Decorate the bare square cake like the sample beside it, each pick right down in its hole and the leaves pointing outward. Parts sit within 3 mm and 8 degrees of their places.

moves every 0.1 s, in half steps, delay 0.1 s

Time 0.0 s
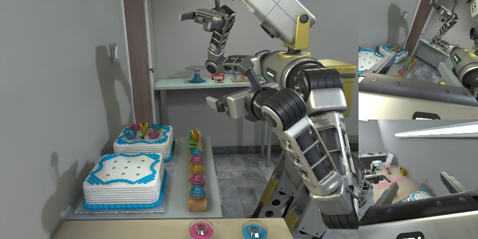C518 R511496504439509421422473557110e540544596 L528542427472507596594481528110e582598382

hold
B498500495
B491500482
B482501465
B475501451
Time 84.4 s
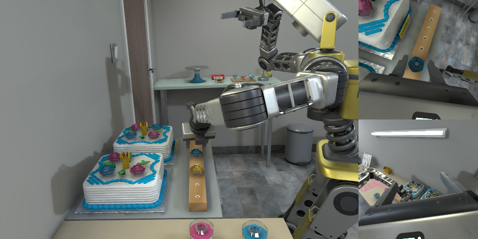C518 R547496528416509447447473580110e607544605 L508605494493577564599500510052e529542392

hold
L500502500
L500510500
L499520502
L499526502
L500528500
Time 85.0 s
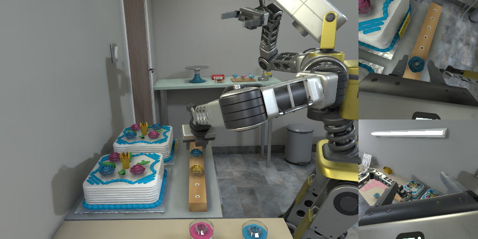C518 R547496528416509447447473580110e607544605 L508607495493577564599500510052e528543393

L500524500
L500520500
L500512500
hold
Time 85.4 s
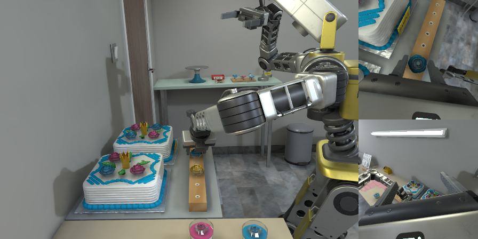C518 R547496528416509447447473580110e607544605 L508613495493577564599500510052e528545394

hold
L500500500500498500497
hold
L500500500500500500497
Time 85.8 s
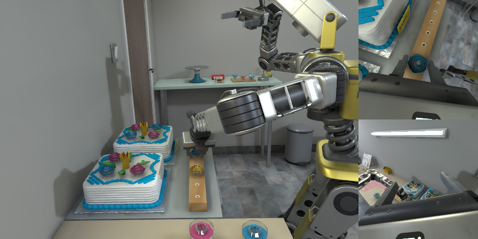C518 R547496528416509447447473580110e607544605 L508613495493577564599500511049e528545394

hold
L500500500500500500497
hold
L500498500500500500497
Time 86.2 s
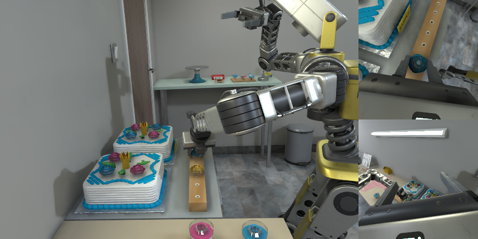C518 R547496528416509447447473580110e607544605 L508613495493577564599500511043e528545394

hold
hold
L500490500
L500478500
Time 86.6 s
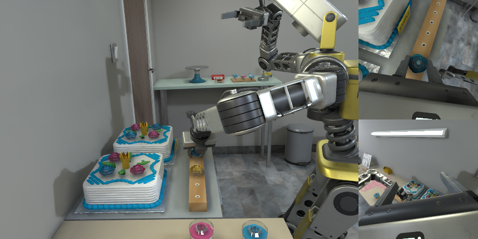C518 R547496528416509447447473580110e607544605 L508613495493577564599500511043e528545394

L500468500
L500458500
L491438495500494500500
L481422488500484500500
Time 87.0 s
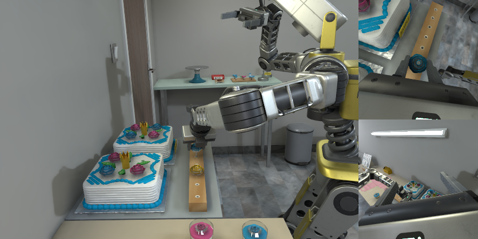C518 R547496528416509447447473580110e607544605 L508606495493577564599500511043e528543393

L460424474500476500500e517470478
L437438460500472500500e517474478
L420458452500468500500
L414478445500466500500
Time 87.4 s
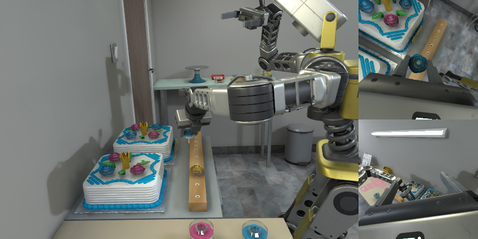C518 R547496528416509447447473580110e607544605 L497589488480576561595500530043e533536387

L411490442500464500500
L408496444500464500500
L410502444500466500500
L412506445500470500500
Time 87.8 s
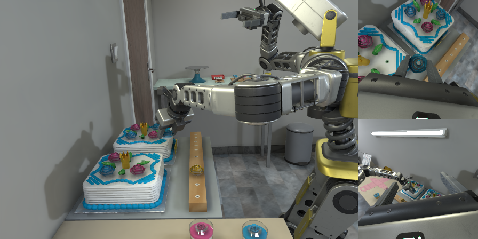C518 R547496528416509447447473580110e607544605 L480587477467577555586500552043e534537385

L423512450499476502500
L438518461499484502500
L463524477500492500500e495500509
L486526492500496500500
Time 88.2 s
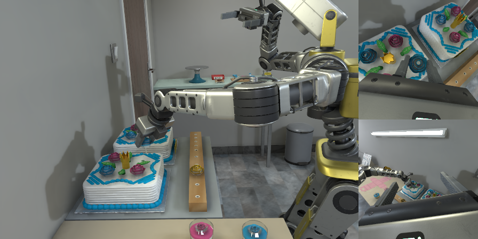C518 R547496528416509447447473580110e607544605 L463590467457577548575500566043e533538386

L498516499
L502508501
hold
L500502500
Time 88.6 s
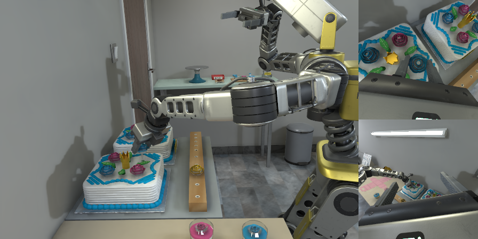C518 R547496528416509447447473580110e606544605 L461594466457577547574500568043e533538387

hold
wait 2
L499500502
L499502502
L500506500
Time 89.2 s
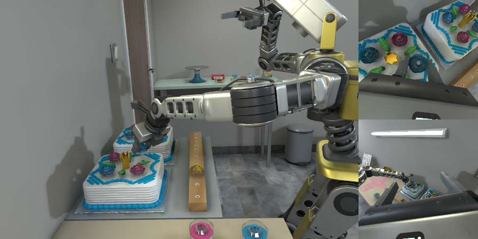C518 R547496528416509447447473580110e606544605 L461594466457577547574500568043e532538387

L500510500
L500512500
L500512500
L500512500
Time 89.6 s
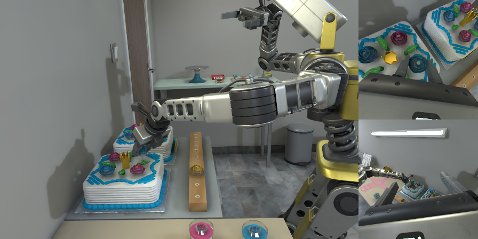C518 R547496528416509447447473580110e606544605 L461596466456577547574500568043e532539387

L500512500
L500512500
L500510500
L500510500
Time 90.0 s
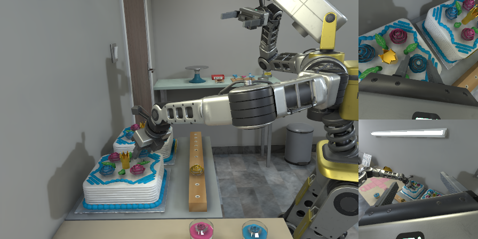C518 R547496528416509447447473580110e606544605 L461599466457577547574500568043e532540388

L500512500
L500512500
L500508500
hold
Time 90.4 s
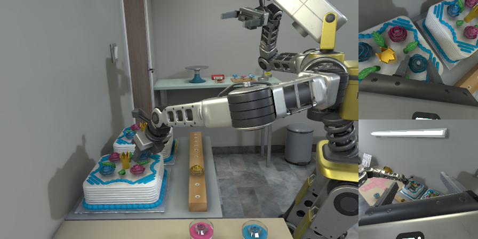C518 R547496528416509447447473580110e606544605 L461601466457577547574500568043e532540388

hold
L500502500500502500509
hold
hold
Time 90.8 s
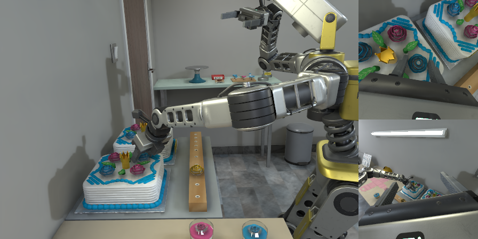C518 R547496528416509447447473580110e606544605 L461602466457577548574500567052e532541388

L500498500
L500494500
L500474500
L501454496500498500500
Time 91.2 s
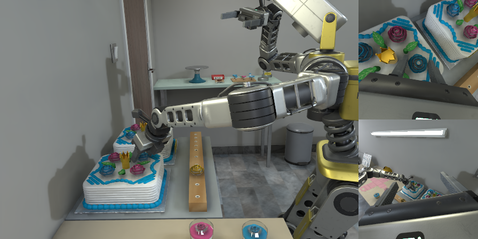C518 R547496528416509447447473580110e606544605 L461601466457577548574500567052e532540388

L504438487500492500500
L509430476501488502500
L516434459501486502500
L521442444502484501500
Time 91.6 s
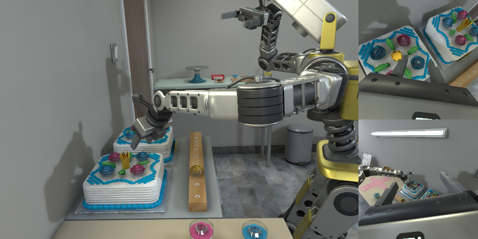C518 R547496528416509447447473580110e606544605 L463585460452576545569500573052e537537382

L525452436502484501500
L526458435502484501500
L524464438501486502500
L522472446499488502500
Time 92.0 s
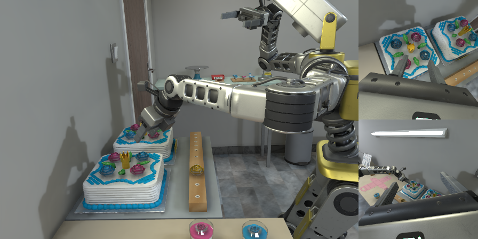C518 R547496528416509447447473580110e606544605 L468576448447575540560500580052e545537374

L516482461500490500500
L509490476
L504494487500498500500
L502496494
